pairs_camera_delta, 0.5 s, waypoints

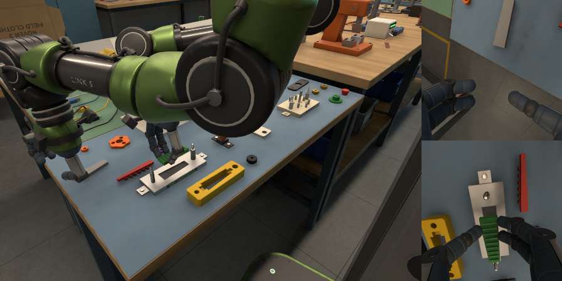R -105 32 626, -3 82 57, -68 -44 59, 19, tips 0 -21 145, 12 16 146, -12 15 146. L -323 60 557, -42 62 66, 77 63 -10, 40, tips 0 29 129, 12 -28 131, -12 -28 131. Base. Camera 449, 0 -83 -56

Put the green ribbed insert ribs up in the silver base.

R: position x=-3 y=+24 z=+13 rotation rx=+0.2 ry=+0.3 rz=-0.5 grip=-15 thumb thumb_x=+0 thumb_y=+10 thumb_z=-3 index index_x=+0 index_y=-8 index_z=-3 middle middle_x=+0 middle_y=-7 middle_z=-3 | L: position x=+0 y=+0 z=+0 rotation rx=-0.1 ry=+0.0 rz=+0.0 grip=+1 thumb thumb_x=+0 thumb_y=+1 thumb_z=+0 index index_x=+0 index_y=+0 index_z=+0 middle middle_x=+0 middle_y=+0 middle_z=+0 | base forward=+0 left=+0 turn_left=+0.0
